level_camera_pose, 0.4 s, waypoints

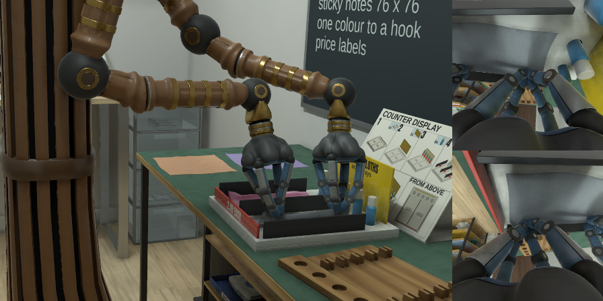R 142 469 1428, 23 93 -29, 87 -33 -37, 0, tips 0 -10 183, 12 0 182, -2 4 181, -16 1 181. L 299 469 1484, 0 93 -36, 45 32 83, 1, tips 0 10 180, 9 1 183, -1 -11 182, -12 -3 180. Base. Camera 548, 1 23 97, 100 -4 0
R535617607523593471587467463000t500500500i500500500m500500500r500500500 L575617621500593464545532583001t500500500i500500500m500500500r500500500 B500500500

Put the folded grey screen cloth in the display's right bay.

R536622606524593471587467464000t500519490i479500488m502483491r519499489 L575622620501593463545532583000t500480488i467499478m501532478r529503481
